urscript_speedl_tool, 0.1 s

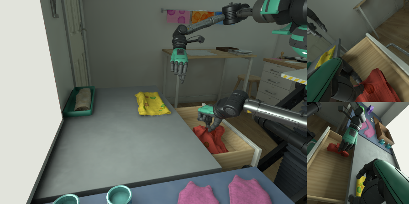R 136 236 842, 0 100 0, -5 0 -100, 26, tips 15 18 124, 15 75 125, 6 44 74, -10 40 66, -22 39 59. L 229 379 644, -5 98 20, 22 21 -95, 0, tips 16 -38 123, 17 -54 124, 6 -45 63, -10 -43 56, -22 -42 51. Base. Camera 1089, 1 39 92, 100 -2 0

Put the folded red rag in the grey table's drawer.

speedl(in_tool([0.000, 0.000, 0.000, 0.00, 0.00, 0.00]), a=5) # right
rq_move(185) # right
set_thumb([0.000, 0.000, 0.000]) # right
set_index([0.000, 0.000, 0.000]) # right
set_middle([0.000, 0.000, 0.000]) # right
set_ring([0.000, 0.000, 0.000]) # right
set_little([0.000, 0.000, 0.000]) # right
speedl(in_tool([-0.005, -0.022, 0.048, 0.34, 0.00, 0.00]), a=5) # left
rq_move(255) # left
set_thumb([0.000, 0.000, 0.000]) # left
set_index([0.000, 0.000, 0.000]) # left
set_middle([0.000, 0.000, 0.000]) # left
set_ring([0.000, 0.000, 0.000]) # left
set_little([0.000, 0.000, 0.000]) # left
set_base([0.000, 0.000, 0.00])
